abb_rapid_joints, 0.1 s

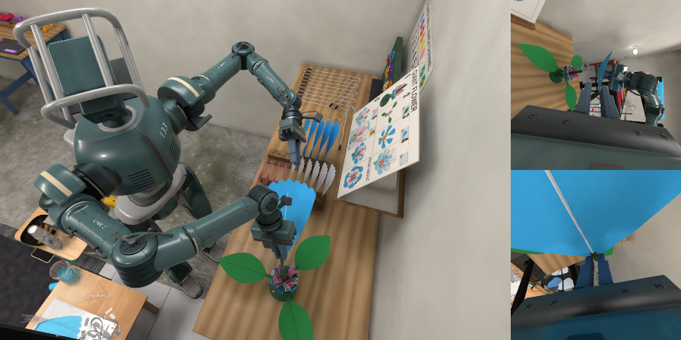R joints 103 3 -106 78 -98 80 -29, 544 15 1082, 38 -14 -91, 90 28 33, 9. L joints 94 94 -97 121 -37 32 1, 440 265 1175, 55 -76 -34, -22 -52 82, 17. Torso joints 486. Base. Camera 665 -245 1877, -35 47 -81, 83 56 -3
T_ROB_R: MoveAbsJ [103.1,3.5,-105.7,78.5,-98.1,80.4,-28.6], vmax, fine, tool0;
T_ROB_R: g_MoveTo 9.0;
T_ROB_L: MoveAbsJ [94.0,94.0,-97.0,120.6,-36.7,31.9,0.7], vmax, fine, tool0;
T_ROB_L: g_MoveTo 16.6;
Set_torso [486.3];
Set_base [0.0,0.0,0.0];

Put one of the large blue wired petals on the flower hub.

T_ROB_R: MoveAbsJ [101.9,7.3,-107.7,84.7,-101.5,75.1,-42.7], vmax, fine, tool0;
T_ROB_R: g_MoveTo 0.0;
T_ROB_L: MoveAbsJ [93.9,95.0,-95.4,114.0,-38.3,44.6,-7.4], vmax, fine, tool0;
